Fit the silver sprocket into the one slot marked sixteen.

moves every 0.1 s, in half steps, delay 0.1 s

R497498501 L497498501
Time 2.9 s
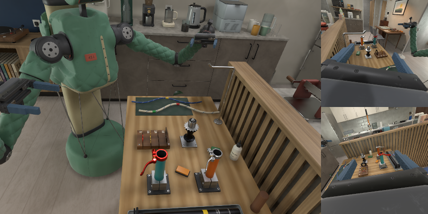C536 R427586371600507497498497400110e323692408 L563588510470507405405512530110e548668652

R503498503
R510500507499500502500
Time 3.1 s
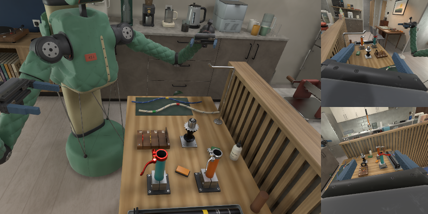C536 R427587371600507497498497400110e323692408 L562588510470507405405512530110e548668652

R523502513500500506500
R539506523500502513500
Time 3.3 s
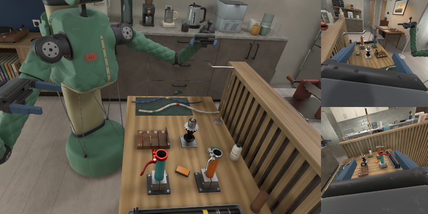C536 R429587372600509497498497400110e323691407 L562588510470507405405512530110e548668652

R558508530501502517500
R574510538502502521500e505450458
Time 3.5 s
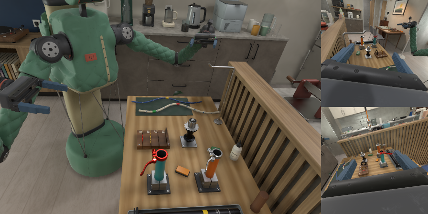C536 R435588375599515497497498400110e322687404 L562588510470507405405512530110e548668652

R585514543503502524500e517442451
R591516549502504526500e530434444
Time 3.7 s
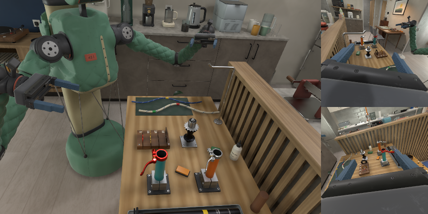C536 R444590379597524496496498400110e324681399 L562588510470507405405512530110e548668652

R593516550502504528500e544432440
R593514550502502528500e568436442
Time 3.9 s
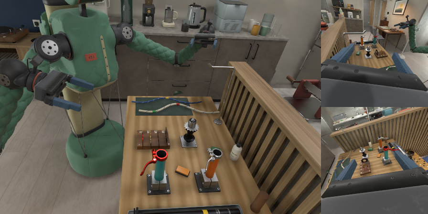C536 R455592384594533495495499400110e328674393 L562589510470507405405512530110e548668652

R594514548502502526500
R592516548503502524500
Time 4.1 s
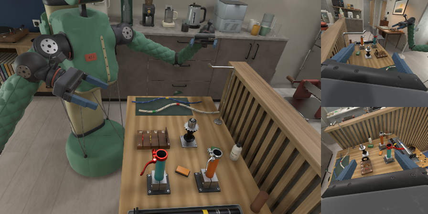C536 R465594389590542494494499400110e336667387 L563589510470507405405512530110e548668652

R590520547502502521500
R590524549502502520500
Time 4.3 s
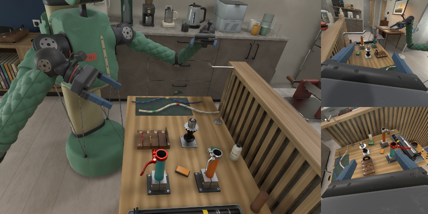C536 R475596394587550494493499400110e346663383 L563589510470507405405512530110e548668652

R590530549502502515500e607498492
R588536546501502509500
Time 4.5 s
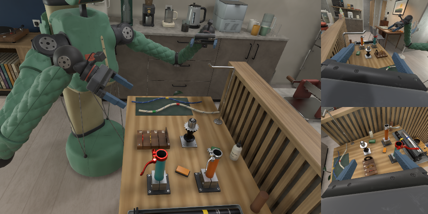C536 R485600399583555494493500400110e357662382 L563589510470507405405512530110e548668652

R585542543
R583544543500502500500
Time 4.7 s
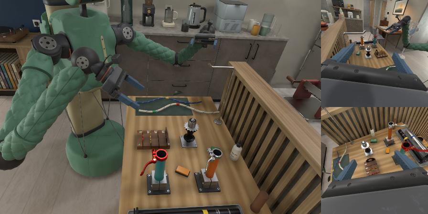C536 R494604403582557493492500400110e366664383 L563589510470507405405512530110e548668652

R583546543499502497500
R583548543499502496500
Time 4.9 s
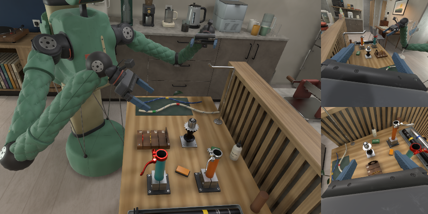C536 R503609408582556492491500400110e373667385 L563589510470507405405512530110e548668652

R584550541499502496500
R582548540501502496500
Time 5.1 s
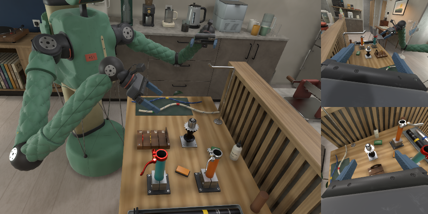C536 R513615412583555492491499400110e380670388 L563589511470507405405512530110e548668652

R577548535501502496500e561542538
R573550529500502494500
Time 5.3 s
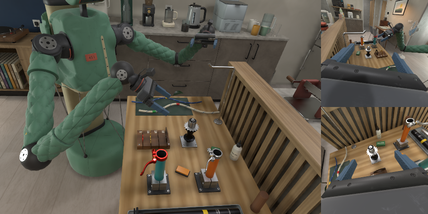C536 R521620416584554492490500401110e386674391 L563589510470507405405512530110e548667652

R567550521499502491500
R560550510499502489500
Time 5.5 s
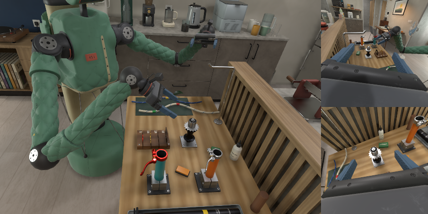C536 R529626418585552491489500401110e390678395 L563589510470507405405512530110e548667652

R553550504499500489500
R545546497499500489500
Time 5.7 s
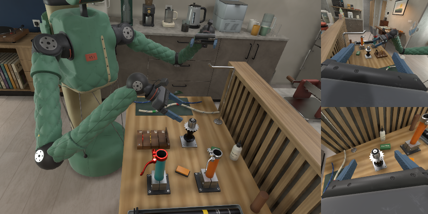C536 R535632419587549490489500401110e392682398 L563589510470507405405512530110e548667652

R537538497499500489500
R530532497499500491500
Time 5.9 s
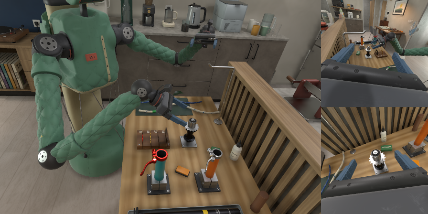C536 R539636419588546490489500401110e392686401 L563589510470507405405512530110e548667652

R520520498498500493500
R511512497
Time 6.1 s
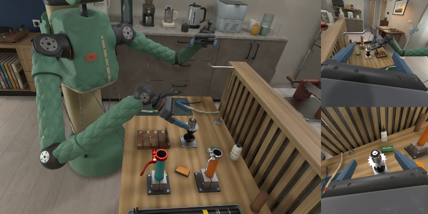C536 R542638419589544490489500401110e393687402 L563589510470507405405512530110e548667652

R504506499499500496500
R500500500
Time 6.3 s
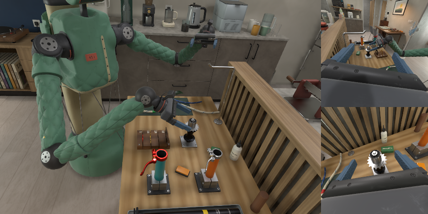C536 R543640418590543490489500401110e393688403 L563589510470507405405512530110e548667652

hold
hold
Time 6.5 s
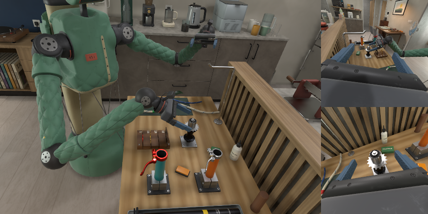C536 R543640418590542490489500401110e392689404 L563589510470507405405512530110e548667652

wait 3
R496494501
hold
R496494499
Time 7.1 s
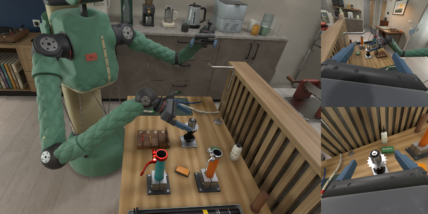C536 R543640418590542490489500401110e392689403 L563589510470507405405512530110e548667652

hold
hold
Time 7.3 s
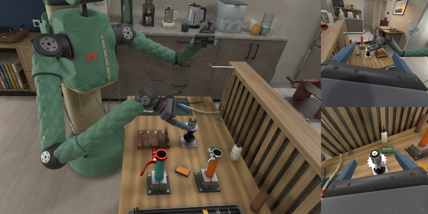C536 R543640418590542490489500401110e392689403 L563589510470507405405512530110e548667652

R500502500500500500497
R503506499502500501489
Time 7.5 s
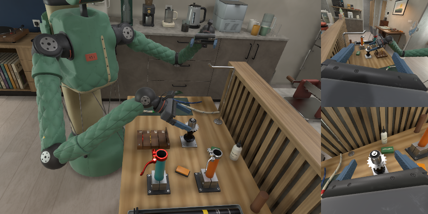C536 R543640418590542490489500401110e392689403 L563589510470507405405512530110e548667652

R509514497
R514520496500502500492
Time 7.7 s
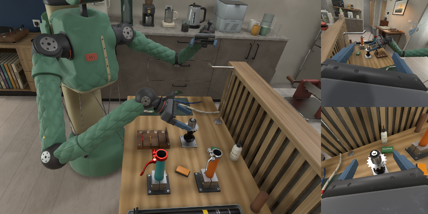C536 R543641418590542490489500401099e393689404 L563589510470507405405512530110e548667652

R516526495
R514526494500500500497
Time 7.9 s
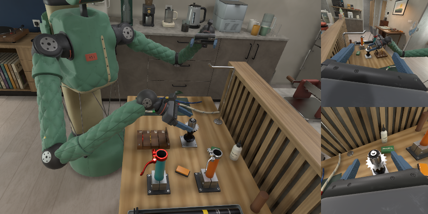C536 R545644417590542490488500401091e393690405 L563589510470507405405512530110e548667652

R509518497
R505510497
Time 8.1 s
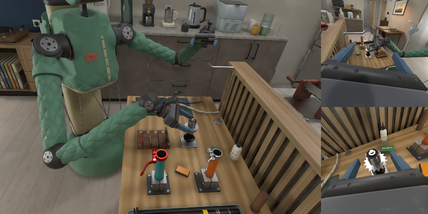C536 R547647417590543490489500401088e393691406 L563589510470507405405512530110e548667652

hold
R498500499
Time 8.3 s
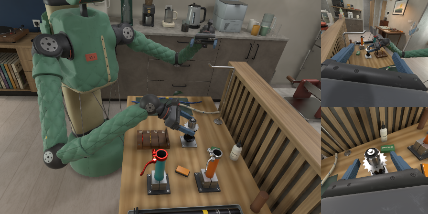C536 R548648416590543490489500401088e393691406 L563589510470507405405512530110e548667652

R497498501500502500462
hold
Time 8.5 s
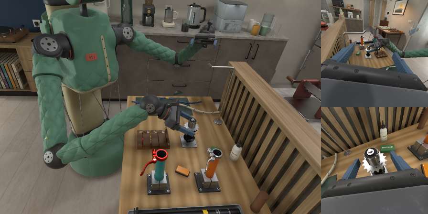C536 R548648417590543490489500401078e393691406 L563589510470507405405512530110e548667652

R498496499500500500500
hold
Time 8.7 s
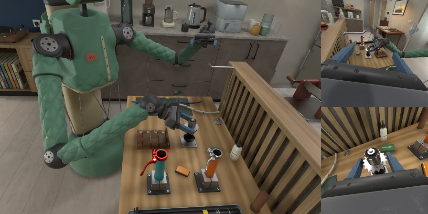C536 R548648417590543489488500401067e393691406 L563589511470507405405512530110e548667652

hold
hold
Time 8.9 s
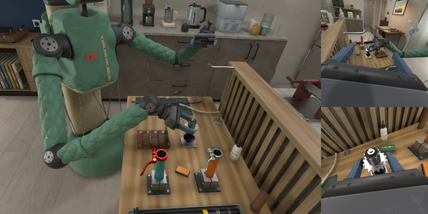C536 R548648417590543490488500401067e393691406 L563589510470507405405512530110e548667652

R498494499
R498488499
R498480499
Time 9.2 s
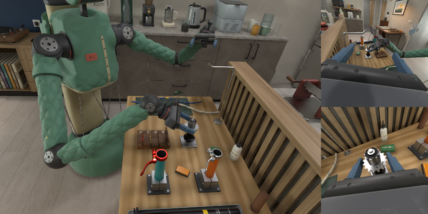C536 R548647417590543490488500401067e393691406 L563589510470507405405512530110e548667652

R498472499
R498464499
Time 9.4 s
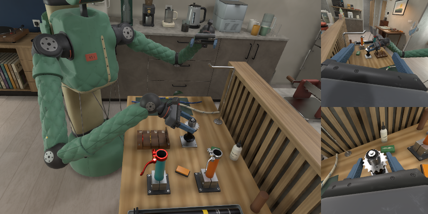C536 R548645417590543490488500401067e395690405 L563589510470507405405512530110e548667652

R498458499
R498456499
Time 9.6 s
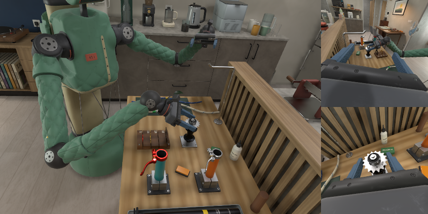C536 R548641417590543490488500401067e396688404 L563589510470507405405512530110e548667652

R498458499
R498466499
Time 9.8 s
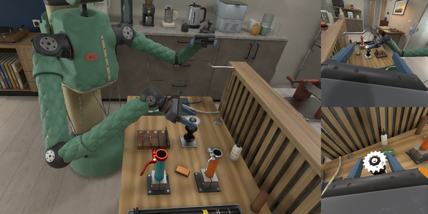C536 R548637417590543490488500401067e398686403 L563589510470507405405512530110e548667652

R496478501
R496488501
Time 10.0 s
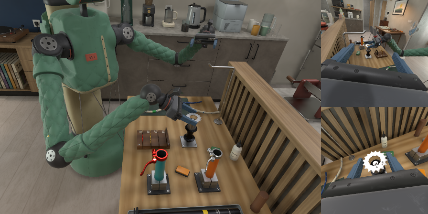C536 R548634417590543490488500401067e399685403 L563589510470507405405512530110e548667652

hold
hold
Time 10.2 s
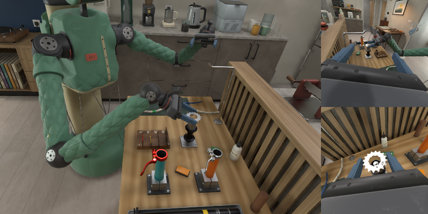C536 R548634417590543490488500401067e399685403 L563589510470507405405512530110e548667652

hold
R496496501498498499500
R494496500494494500500
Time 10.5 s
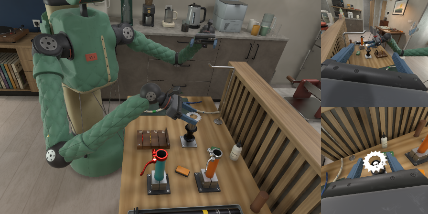C536 R548634417590543490489500401067e399685403 L563589510470507405405512530110e548667652

R490494499487488500500
R485494500481482500500
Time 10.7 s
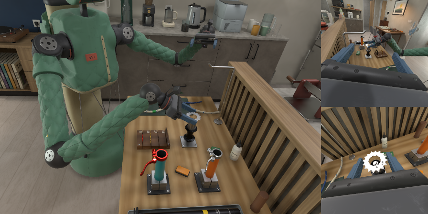C536 R547634417590542491493496400067e397683401 L563589510470507405405512530110e548667652

R481494500477476499500
R479494500475474501500
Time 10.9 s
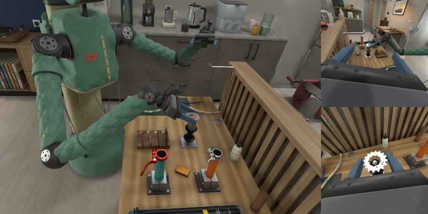C536 R546634417590542494498489401067e396682399 L563589510470507405405512530110e548667652

R479492500473472500500
R480492502473472500500
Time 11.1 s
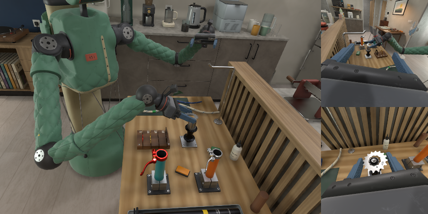C536 R544633417591542500511477403067e390677394 L563589510470507405405512530110e548667652

R479494500473472500500
R479494500473472500500
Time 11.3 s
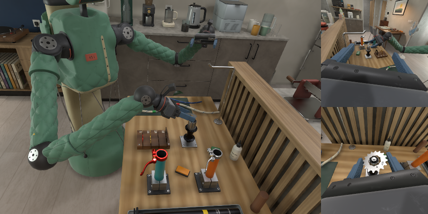C536 R542633417590542505520467408067e386674391 L563589510470507405405512530110e548667652

R479494500473472500500
R479492500473472500500
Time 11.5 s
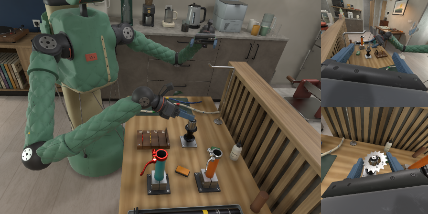C536 R540633417590543509527461412067e385672390 L563589510470507405405512530110e548667652

R479494500475472501500
R479494502473472500500
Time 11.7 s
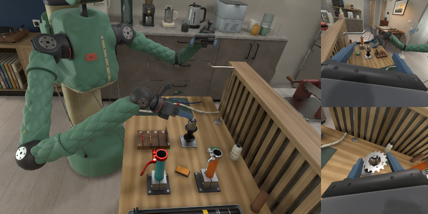C536 R538632417589544513536452420067e382668387 L563589510470507405405512530110e548667652

R479494500473472500500
R479492500472472502500
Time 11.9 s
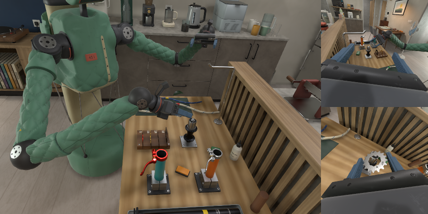C536 R536632417587546519545443431067e378663384 L563589510470507405405512530110e548667652

R479492500472472502500
R479494500473472500500
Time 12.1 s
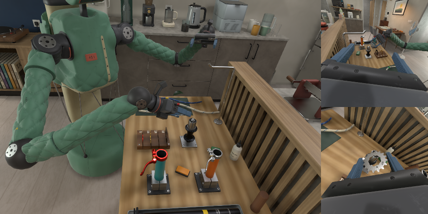C536 R535631417585548522550438439067e377661383 L563589510470507405405512530110e548667652

R479494500473472500500
R479496500473472500500
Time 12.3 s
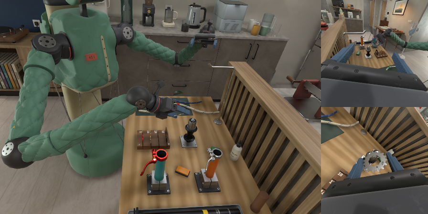C536 R532631417582551526557431455067e375657380 L563589510470507405405512530110e548667652

R479496500473474500500
R479498500473474500500
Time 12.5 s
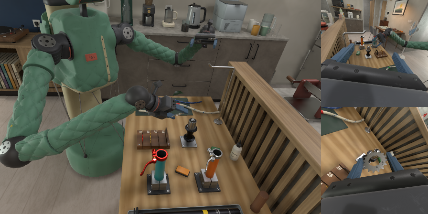C536 R530631417579554529561427468067e374654379 L563589510470507405405512530110e548667652

R479502500472472502500
R480504498472472502500
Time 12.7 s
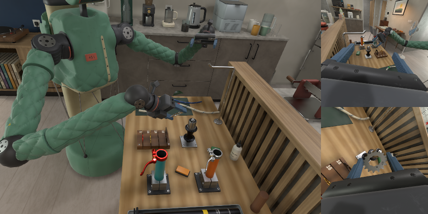C536 R528632417576557531564425482067e374652378 L563589510470507405405512530110e548667652

R480506498473472500500
R482508498473474500500
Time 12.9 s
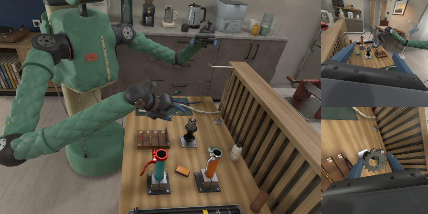C536 R526632417573560533565424496067e373650378 L563589510470507405405512530110e548667652

R482508498473474500500
R482506498472472502500
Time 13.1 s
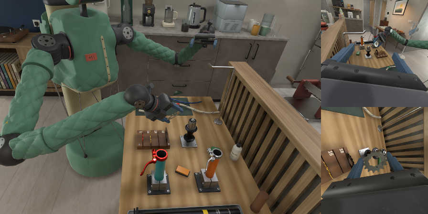C536 R525634416570564533564424510067e373648377 L563589510470507405405512530110e548667652

R479506500472472502500
R479506500473472500500
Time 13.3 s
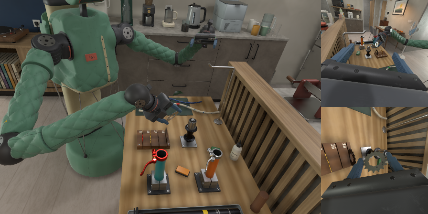C536 R523635416566568533563426524067e373646376 L563589510470507405405512530110e548667652

R479506500473472500500
R482506498473474500500
